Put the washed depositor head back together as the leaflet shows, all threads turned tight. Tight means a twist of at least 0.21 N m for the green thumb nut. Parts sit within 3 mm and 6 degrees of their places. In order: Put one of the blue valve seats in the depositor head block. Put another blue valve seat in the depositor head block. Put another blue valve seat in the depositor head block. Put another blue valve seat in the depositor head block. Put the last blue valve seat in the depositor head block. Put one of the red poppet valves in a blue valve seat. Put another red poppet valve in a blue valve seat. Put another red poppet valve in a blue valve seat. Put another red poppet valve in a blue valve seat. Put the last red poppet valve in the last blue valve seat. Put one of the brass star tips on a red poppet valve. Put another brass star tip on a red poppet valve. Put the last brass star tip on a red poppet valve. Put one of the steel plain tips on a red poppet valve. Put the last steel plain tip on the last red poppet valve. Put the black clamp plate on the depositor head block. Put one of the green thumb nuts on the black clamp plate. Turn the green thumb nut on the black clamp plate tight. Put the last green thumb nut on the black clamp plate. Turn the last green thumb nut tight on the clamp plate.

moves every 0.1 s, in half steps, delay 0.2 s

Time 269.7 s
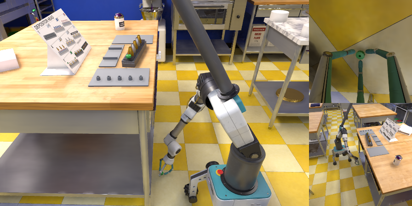C534 R509853529469595501545515412040t500473699i522513699m477514700e569705553

R490494501500500458500
R490492501498500460500i500500499
R492492497498500472500i499499499
hold
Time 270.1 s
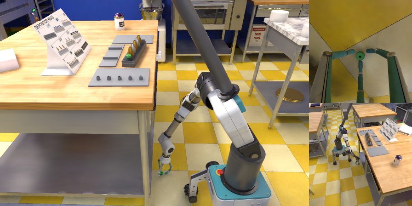C534 R509854530488599501547507412042t500473699i525514700m477514700e556704553

hold
hold
hold
hold
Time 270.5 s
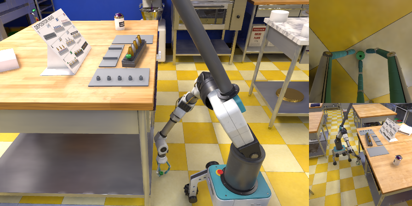C534 R509853529500600500547500412042t500473699i524514699m477514700e551704552

Rt500504500i496498500m504497500
hold
Rt500504500i496498500m504497500
Rt500504500i496498500m505498500
Rt500504500m505498500
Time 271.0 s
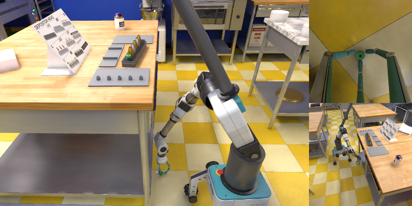C534 R509853529500600500547500412035t500476699i521512699m480511700e551704551

Rt500504500i496498500m505498500
Rt500500501i496498500m500499500
Rt500503499i496498499m504497498
Rt500508497i491494497m511493496
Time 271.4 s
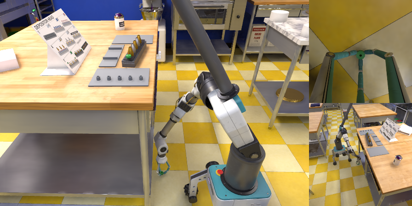C534 R509853529500600500547500412026t500480699i518510699m484510700e551704551

Rt500510496i489494496m514493495
R504490499t500509497
R508478499i489493496m512492496
R524460500
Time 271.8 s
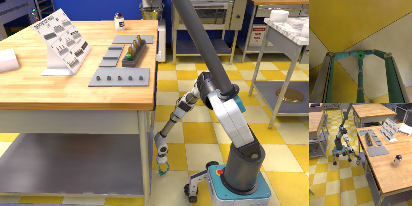C534 R509853529500600500547500412024t500481699i517510699m485509699e551704551

R545444501i488492495m512491495
R562428507500496498500t500509497e527444563
R568416508500494498500t500510497m513492495e528432569
R567406512500492498500
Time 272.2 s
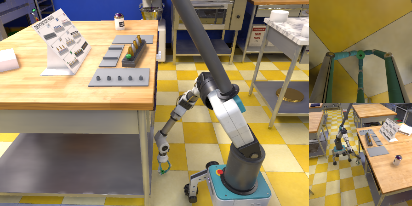C534 R512849530500600500547500412023t500481699i516510699m486509699e553701556

R561398513500490500500t500511497i487492495m514492495
R555392518500490500500
R545390520500488500500m514491495
R539388520500488498500
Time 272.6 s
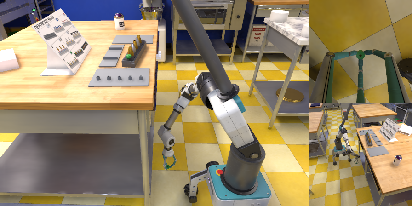C534 R522835531500600500551500414023t500481699i516509699m486509699e558689567

R535386521500488498500
R532386522500488498500
R528388522500490500500
R521400521500490500500
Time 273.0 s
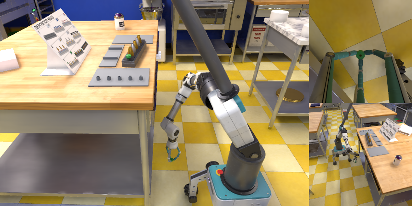C534 R528818534500600501556500417023t500481699i516509699m486509699e561673577

R517416518
R512440512
hold
R504482501
